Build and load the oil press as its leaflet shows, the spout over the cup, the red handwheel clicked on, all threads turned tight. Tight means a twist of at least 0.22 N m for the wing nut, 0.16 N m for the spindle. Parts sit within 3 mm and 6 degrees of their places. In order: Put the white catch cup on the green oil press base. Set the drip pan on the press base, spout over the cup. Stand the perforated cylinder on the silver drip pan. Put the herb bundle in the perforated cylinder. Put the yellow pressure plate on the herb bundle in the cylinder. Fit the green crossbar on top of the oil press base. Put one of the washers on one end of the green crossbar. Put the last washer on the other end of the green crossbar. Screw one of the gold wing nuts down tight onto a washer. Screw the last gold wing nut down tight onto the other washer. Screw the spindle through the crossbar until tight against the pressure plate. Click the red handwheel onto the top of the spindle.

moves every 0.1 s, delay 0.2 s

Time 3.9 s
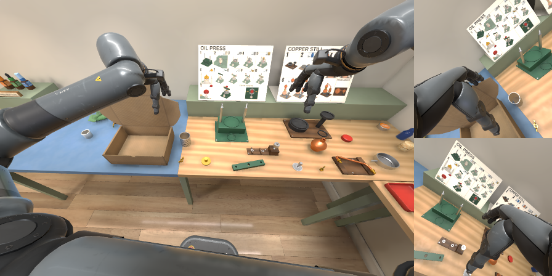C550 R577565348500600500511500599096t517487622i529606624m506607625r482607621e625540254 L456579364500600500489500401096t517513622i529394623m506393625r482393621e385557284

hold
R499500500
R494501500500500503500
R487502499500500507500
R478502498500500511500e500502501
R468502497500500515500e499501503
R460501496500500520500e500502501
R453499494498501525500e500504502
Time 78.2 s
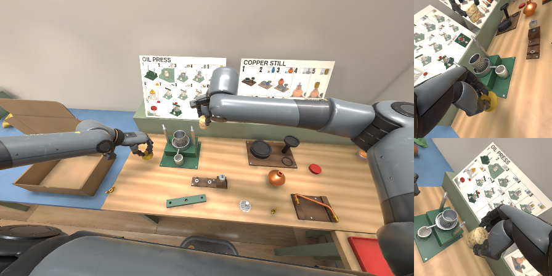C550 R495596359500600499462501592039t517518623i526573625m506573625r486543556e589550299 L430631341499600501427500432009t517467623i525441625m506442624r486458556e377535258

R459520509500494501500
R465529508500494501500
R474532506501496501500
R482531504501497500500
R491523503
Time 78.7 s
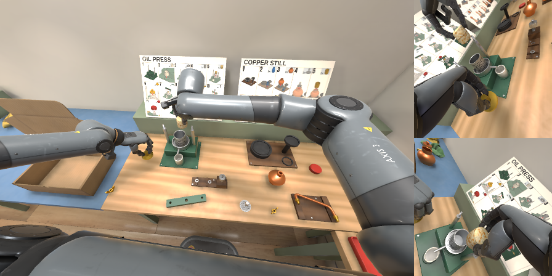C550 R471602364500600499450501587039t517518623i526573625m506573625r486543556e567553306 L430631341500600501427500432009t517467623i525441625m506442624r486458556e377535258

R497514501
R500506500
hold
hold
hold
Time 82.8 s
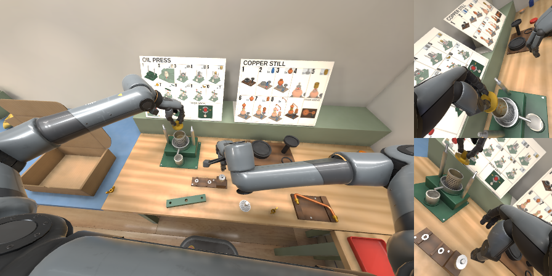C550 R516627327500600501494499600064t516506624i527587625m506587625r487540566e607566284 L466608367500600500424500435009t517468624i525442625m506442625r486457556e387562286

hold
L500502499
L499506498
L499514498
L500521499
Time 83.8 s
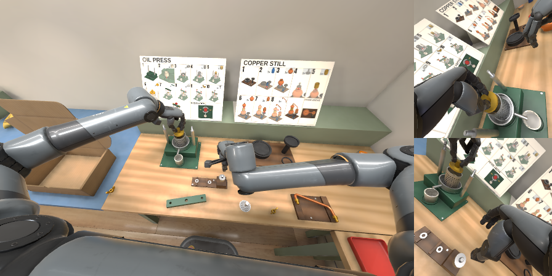C550 R517627327500600500494500600064t516506624i527587625m506587625r487540566e608566283 L466619366500600500424500435009t517468624i525442625m506442625r486457556e387567284

L501503506
L498500504
L495500500
L494500496
L496500493
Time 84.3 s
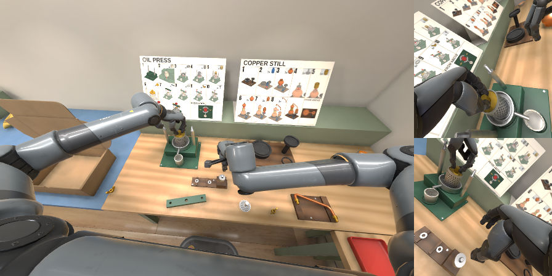C550 R517627327500600500494500600064t516506624i527587625m506587625r487540566e608566283 L466624367500600500424500435009t517468624i525442625m506442625r486457556e388569285

L500500492
L504500494
R500500500 L507500497
L508500500
L507500504
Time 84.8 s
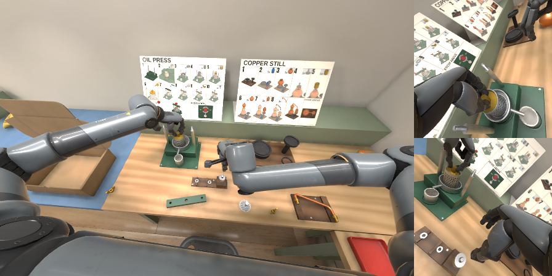C550 R517627327500600500494500600064t516506624i527587625m506587625r487540566e608566283 L465624365500600500424500435009t517468624i525442625m506442625r486457556e387568283

L503500506
L498501504
L495502500
L495504499
L498505499
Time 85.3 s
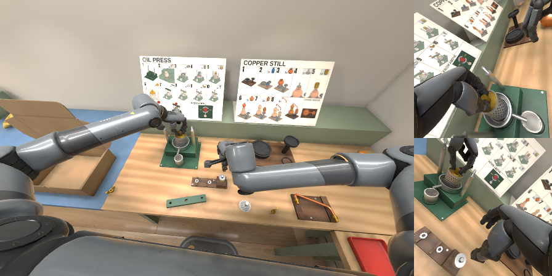C550 R517628327500600500494500600064t516506624i527587625m506587625r487540566e607566283 L467624366500600500424500435009t517468624i525442625m506442625r486457556e388570285

L500504500
hold
hold
hold
Lt500494499i500504499m500503499
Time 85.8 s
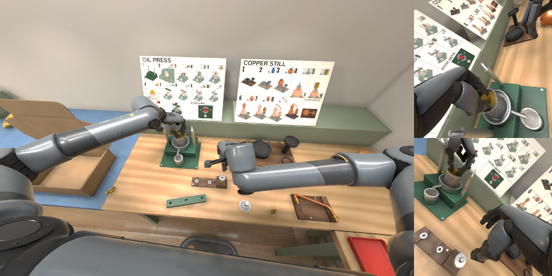C550 R517628327500600500494500600064t516506624i527587625m506587625r487540566e607566283 L466626366500600500424500435009t517468624i525442625m506442625r486457556e388570284

L500498500t500501500i500501500m500501500
L500493500i500499500m500499500
L500485500t500501500i500498500m500498500
L500474500t500501500i500497500m500497500
L500465500500500501500t500502500i500497500m500497500e497483502
L500462499t500507499i501491499m500491499r500502504e497481502
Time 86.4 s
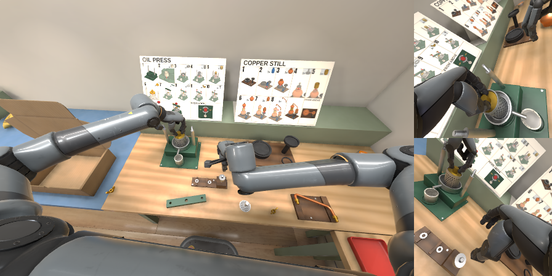C550 R517628327500600500494500600064t516506624i527587625m506587625r487540566e608566283 L466623366500600500424500435013t517470624i525440625m506441625r486457556e388569284

L500464500i501491499m500491499r500503506e498483502
L500473500t500504500m500493500r500503507
L500482500r500501506
L500492500r500500504
hold
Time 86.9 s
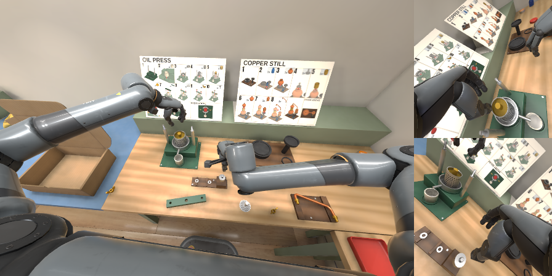C550 R517627327500600500494500600064t516506624i527587625m506587625r487540566e607566283 L466605366500600500424500435029t517476623i526430624m506431624r487460562e386560285

L500500500r500500502
Lr500500501
hold
Lt500504501i500495502m500504498
Lt500515502i501484503m500516487
Lt500527500i502474501m500523471
Lt501530497i503472497m500519462
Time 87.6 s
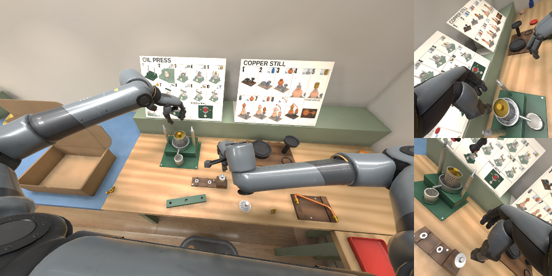C550 R517628327500600500494500600064t516506624i527587625m506587625r487540566e608566283 L466603366500600500424500435031t517477624i526428625m506431624r487460567e386560285

Lt501522496m500509467
Lt500512497m500503480
hold
Lm500501496
hold
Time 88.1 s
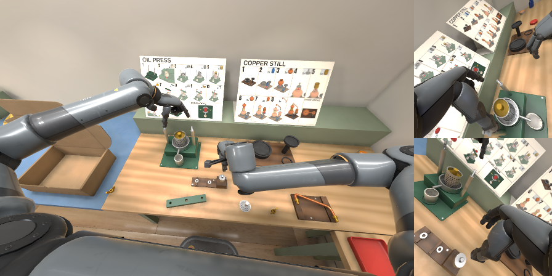C550 R517628327500600500494500600064t516506624i527587625m506587625r487540566e608566283 L466603366500600500424500435068t517510623i529396624m506455581r487460567e386560285

hold
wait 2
B498500493
B494500477
L501499499 B490500458
R502499498 L503498498 B487501445
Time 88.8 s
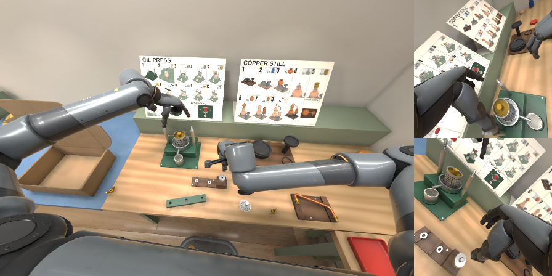C550 R517628327500600500494500600064t516506624i527587625m506587625r487540566e608566283 L466603366500600500424500435070t517513622i529395624m506456575r487460567e386560285

B486501443
R502500499 B487501452
B491500469
R497500501 B496500490
R496500502 L496502501 B497500511
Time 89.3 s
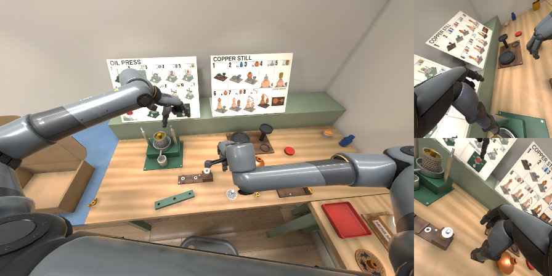C550 R517628327500600501494499600064t516506624i527587625m506587625r487540566e607566283 L466603366499600500424499435070t517513622i529395624m506456575r487460567e386560286

B492500530
L498500500 B486499546
R498498496500500500500 B481499558
L497497496 B479499565
B478499567
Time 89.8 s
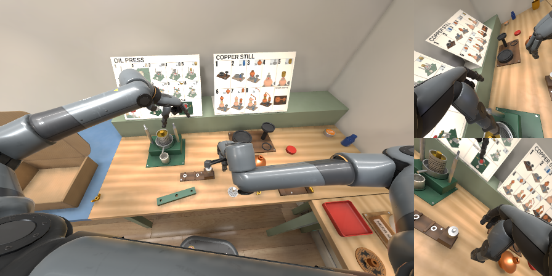C550 R517628327500600500494500600064t516506624i527587625m506587625r487540566e606566283 L466604365499600499424499435070t517513622i529395624m506456575r487460567e384560281

B478499566
B481499558
B485499545
B490500528
L502500501 B496500511
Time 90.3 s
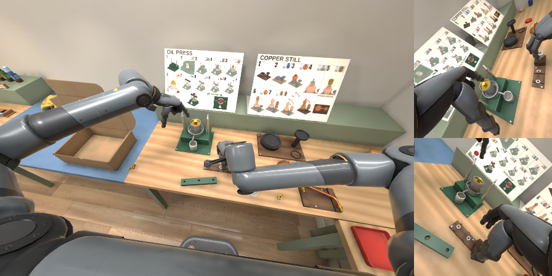C550 R517627327500600500494500600064t516506624i527587625m506587625r487540566e608566283 L465603366500600500424500435070t517513622i529395624m506456575r487460567e386560285

R503501502 L504501502
hold
hold
hold
hold
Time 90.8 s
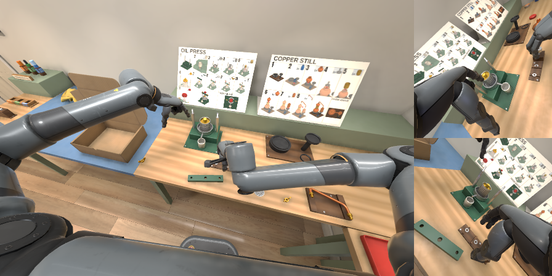C550 R517628327500600500494500600064t516506624i527587625m506587625r487540566e607566283 L466603366500600500424500435070t517513622i529395624m506456575r487460567e386560285

hold
hold
hold
hold
hold
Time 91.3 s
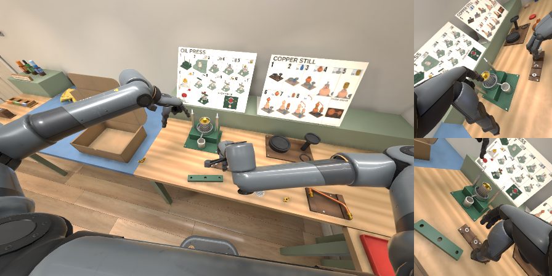C550 R517628327500600500494500600064t516506624i527587625m506587625r487540566e608566283 L466603366500600500424500435070t517513622i529395624m506456575r487460567e386560285

hold
hold
hold
hold
hold
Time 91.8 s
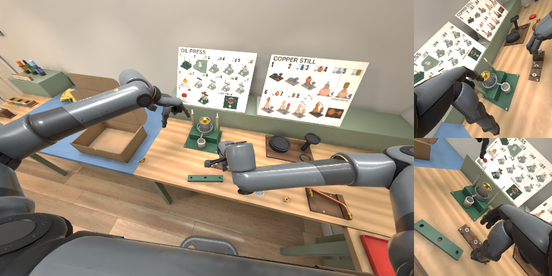C550 R517628327500600500494500600064t516506624i527587625m506587625r487540566e608566283 L466603366500600500424500435070t517513622i529395624m506456575r487460567e386560285

hold
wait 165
R496503499 L499504498t500489502i499509501
R491506497500501500500 L497511494t500484501i499515501
R483511494500502500500 L493520490500499500500t500483496i499515498
R475516492500502500500 L490529486500498500500t500487492i499512492
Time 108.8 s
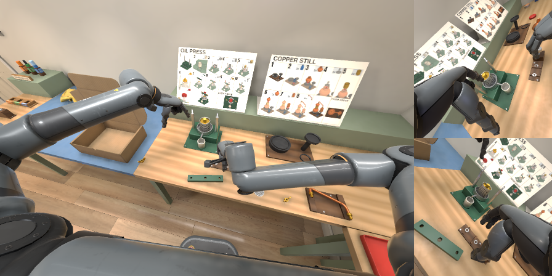C550 R516628327500600500494500600064t516506624i527587625m506587625r487540566e607566284 L466604366500600500424500435067t517511622i529397624m506456575r487460567e386560285

R470522491500503500500 L488536482500498499500t500488485i499513484
R469524491500503500500e468522514 L487540480500498499500t500489488i499511487
R474522492500503500500e472519510 L488538481500498500500t500490493i499510493
R481519494e479515506 L490532484500498500500t500490498i499510499
R490515496e488510502 L493523489t500488499i499512499
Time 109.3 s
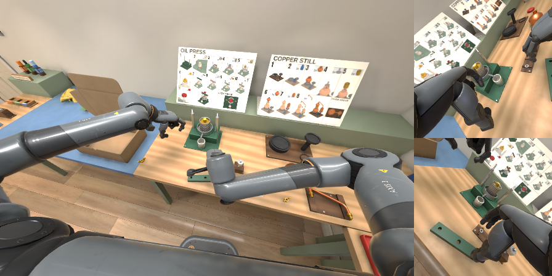C550 R504638323500600500499500600064t516506624i527587625m506587625r487540566e594577290 L461620358500600500426500433030t517486610i527423610m506456575r487460567e382562277

R497509498e495505500 L496514493t500490499i499505499
R500504500 L499506497i499505500
Lt500506500i500501500
L500500500t501504499i500505498m500500498r500500498
Lt500501500i500502500m500500501r500500501
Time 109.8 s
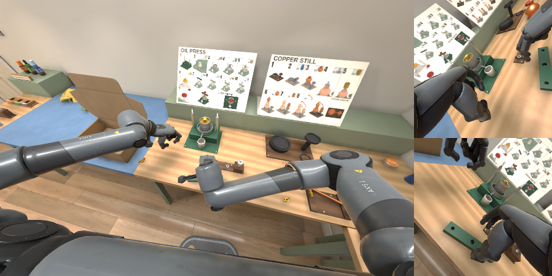C550 R498644322500600500500500600064t516506624i527587625m506587625r487540566e588581291 L457631352500600500427500431009t517471607i526435609m506456575r487460567e380563272

Lm500500501r500500501
Lt500496500r500500501
R500501500t500501500i500499500m500497500 Lt500499500i500501500
R500507500500501500500t500507500i499493500m500492500 Lt500499500i500499500
R501514500t500510500i499490500m500488500 Lt500499500i500501499
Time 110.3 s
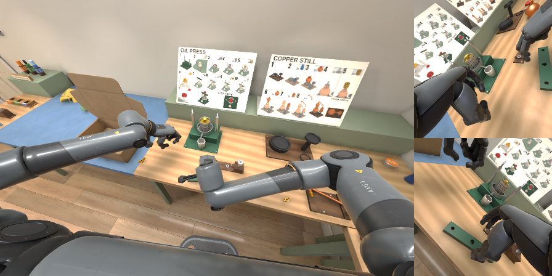C550 R498644322500600500500500600064t516506624i527587625m506587625r487540566e588581291 L457631352500600500427500431009t517473607i525438609m506456575r487460567e380563272

R501522500t500510500i499490500m500488500 Lt500498500i500499500
R501527501501501500500t500510500i499489500m500488500
R501525500t500510500i499487500m500488500e495508497
R500517500t500510500i499491500m500494500
R500508500t500510499i499493499m500495499 L500500499
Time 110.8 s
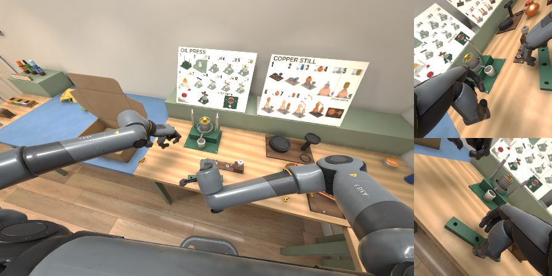C550 R498652322500600500501500600042t517516624i526576625m506574625r487540566e587586290 L457631353500600500427500431007t517471607i525438608m506456575r487460567e380563272

Rt501505498
Rt502514496i499492498m500492497r500500497
Rt503523493i499488496m500487495
Rt503524493i499488496m500488495r500500497
Rt503526492i499486496m500486495r500500497
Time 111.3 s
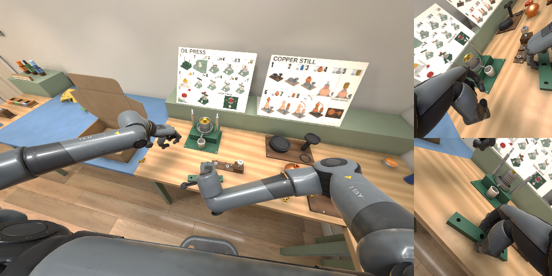C550 R498658322500600500502500600026t516524623i525566625m506566625r487540566e586587289 L457631352500600500427500431007t517470607i525437609m506456575r487460567e380563272

Rr500500497
Rr500500497
Rr500500497
hold
Rr500501498
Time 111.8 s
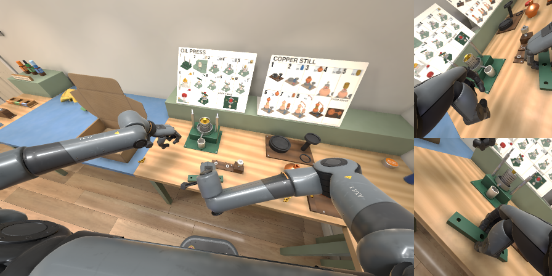C550 R499658322500600500502500600024t516524623i525565625m506565625r487540561e586587289 L457631352500600500427500431007t517470607i525437609m506456575r487460567e380563272

hold
hold
R500496501r500501499
R500490504
R499481511500501500500
R499474519500502500500
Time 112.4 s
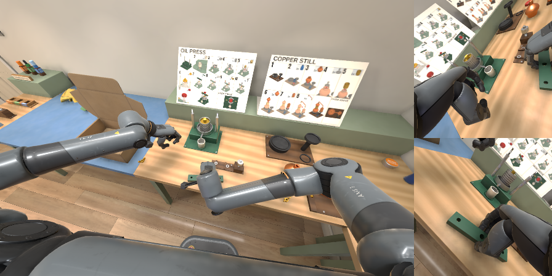C550 R499657322500600500502500600024t516524623i525565625m506565625r487542557e586587289 L457631352500600500427500431007t517470607i525437609m506456575r487460567e380563272

R499468530500503500500e498482511
R499466539500503500500e496479513
R499465544500504500500e494480513
R499466545500504500500e492482512
R499466545500504500500e490482512
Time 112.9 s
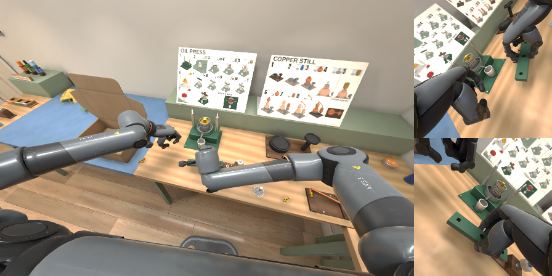C550 R498642337500600500506500600024t516524623i525565625m506565625r487542557e586580294 L457632352500600500427500431007t517470607i525437609m506456575r487460567e380563272

R499466545500504500500e487482512
R499466546500504500500e486482511
R500466546501504501500e484481511 L501500500500499500500
R500467545501504501500e482481511 L505502499500497500500
R500467545501504500500 L511503498500495500500
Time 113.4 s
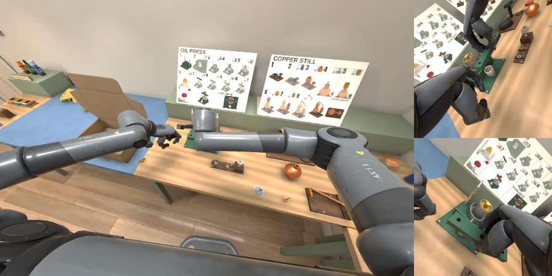C550 R498624362500600499514501599024t516524623i525565625m506565625r487542557e579570300 L457631352500600500427500431007t517470607i525437609m506456575r487460567e380563272

R499467545501504500500 L520505496500492500500
R499469543501504500500 L529508494500488500500
R499476536500503500500 L538510492500484501500
R500484528500503500500 L544510492500481500500
R501492518501502500500 L546510492500481500500
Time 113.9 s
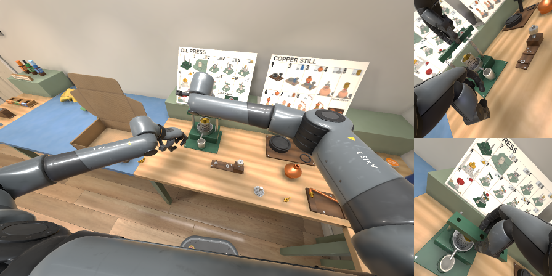C550 R497607386500600499521501598024t516524623i525565625m506565625r487542557e567560305 L467634350500600500439500421007t517470607i525437609m506456575r487460567e383572273

R501498509 L546511491500481500500
R501501503 L546511491501481500500e542537515
L545511491501481501500e545533515
L543511492500481501500e548529513
L541513492500482500500e547525510
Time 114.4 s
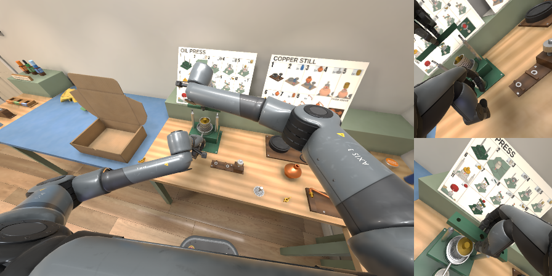C550 R497605393500600499523501597024t516524623i525565625m506565625r487542557e559558306 L492641346500600500471500404007t517470607i525437609m506456575r487460567e401596281

L534514494501486500500
L525513495501490500500
L514510497500494500500
L506509498500497500500
L502505499
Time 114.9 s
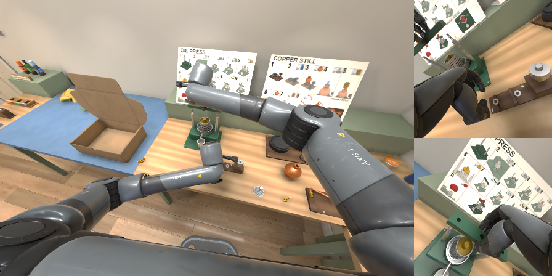C550 R497605393500600500523500597024t516524623i525565625m506565625r487542557e559558306 L509647343500600500497500400007t517470607i525437609m506456575r487460567e423608285

hold
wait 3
R500502500
R500506500
R500513499500499500500
R500518499e501505499
